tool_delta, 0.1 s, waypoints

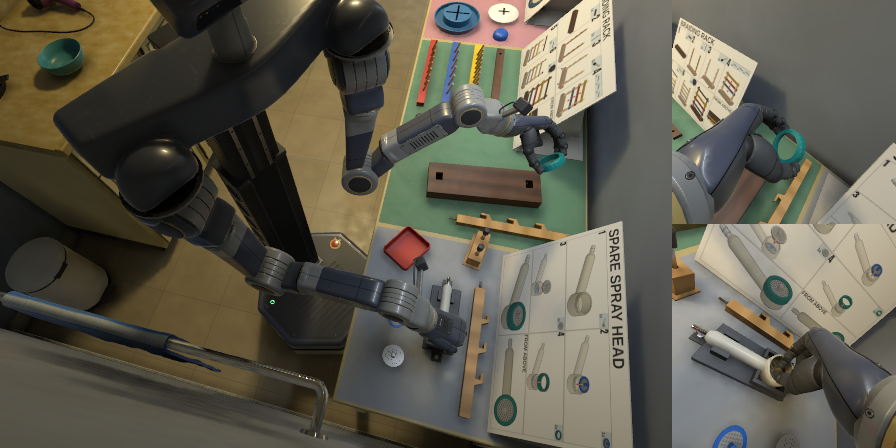R 170 963 197, 0 100 0, 96 1 -28, 0, tips 15 38 124, 16 56 125, 7 44 65, -9 41 57, -21 40 52. L 416 778 535, 49 65 -59, -77 0 -64, 52, tips 15 -13 124, 24 -79 126, 7 -80 125, -10 -43 56, -22 -42 51. Base. Camera 1009, -7 89 45, 100 8 0

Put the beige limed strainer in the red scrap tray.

R502499484500500500500t501508497i501493497m500501497r499501499l500500500 L500500499500500500486t502482498i498510499m500509498r501501500l501501500 B501500500
